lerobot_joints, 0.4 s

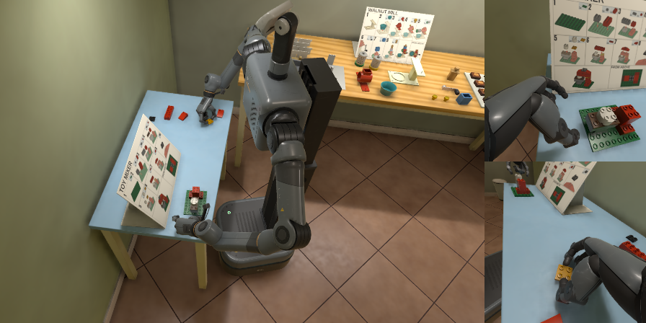R joints -28 73 -35 79 -26 38 83, 225 -425 11, -26 31 -91, 88 47 -9, 14, tips 17 24 108, 26 65 109, 6 44 69, -13 40 62. L joints 3 66 -57 96 -38 10 137, 401 184 65, -16 -62 -76, -99 12 12, 45, tips 17 -4 122, 27 -88 123, 6 -44 75, -13 -40 67. Torso joints 759. Base. Camera 399 868 1328, -18 -59 -79, -98 20 7
{"right_j1.pos": -28.5, "right_j2.pos": 72.7, "right_j3.pos": -34.9, "right_j4.pos": 79.3, "right_j5.pos": -25.6, "right_j6.pos": 38.3, "right_j7.pos": 83.2, "right_grip.pos": 14, "right_thumb_x.pos": 16.9, "right_thumb_y.pos": 24.1, "right_thumb_z.pos": 108.5, "right_index_x.pos": 25.6, "right_index_y.pos": 65.4, "right_index_z.pos": 109.2, "right_middle_x.pos": 5.6, "right_middle_y.pos": 43.6, "right_middle_z.pos": 69.4, "right_ring_x.pos": -13.2, "right_ring_y.pos": 40.1, "right_ring_z.pos": 62.1, "left_j1.pos": 3.1, "left_j2.pos": 66.2, "left_j3.pos": -57.4, "left_j4.pos": 95.8, "left_j5.pos": -37.9, "left_j6.pos": 9.5, "left_j7.pos": 137.4, "left_grip.pos": 47, "left_thumb_x.pos": 16.8, "left_thumb_y.pos": -4.4, "left_thumb_z.pos": 121.6, "left_index_x.pos": 27.4, "left_index_y.pos": -88.3, "left_index_z.pos": 123.1, "left_middle_x.pos": 5.6, "left_middle_y.pos": -43.6, "left_middle_z.pos": 75.0, "left_ring_x.pos": -13.1, "left_ring_y.pos": -39.9, "left_ring_z.pos": 66.6, "t1.pos": 758.6, "forward.pos": 0.0, "left.pos": 0.0, "turn_left.pos": 0.0}

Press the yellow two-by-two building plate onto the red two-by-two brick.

{"right_j1.pos": -35.2, "right_j2.pos": 76.6, "right_j3.pos": -31.6, "right_j4.pos": 98.5, "right_j5.pos": -24.7, "right_j6.pos": 21.1, "right_j7.pos": 91.5, "right_grip.pos": 0, "right_thumb_x.pos": 17.9, "right_thumb_y.pos": 29.1, "right_thumb_z.pos": 106.5, "right_index_x.pos": 25.6, "right_index_y.pos": 59.4, "right_index_z.pos": 107.2, "right_middle_x.pos": 5.6, "right_middle_y.pos": 43.6, "right_middle_z.pos": 65.7, "right_ring_x.pos": -13.3, "right_ring_y.pos": 41.7, "right_ring_z.pos": 58.4, "left_j1.pos": 3.2, "left_j2.pos": 66.2, "left_j3.pos": -57.5, "left_j4.pos": 95.8, "left_j5.pos": -38.0, "left_j6.pos": 9.5, "left_j7.pos": 137.4, "left_grip.pos": 47, "left_thumb_x.pos": 17.0, "left_thumb_y.pos": -4.1, "left_thumb_z.pos": 122.1, "left_index_x.pos": 27.2, "left_index_y.pos": -88.3, "left_index_z.pos": 123.1, "left_middle_x.pos": 5.6, "left_middle_y.pos": -43.6, "left_middle_z.pos": 74.9, "left_ring_x.pos": -13.2, "left_ring_y.pos": -40.0, "left_ring_z.pos": 66.0, "t1.pos": 758.6, "forward.pos": 0.0, "left.pos": 0.0, "turn_left.pos": 0.0}
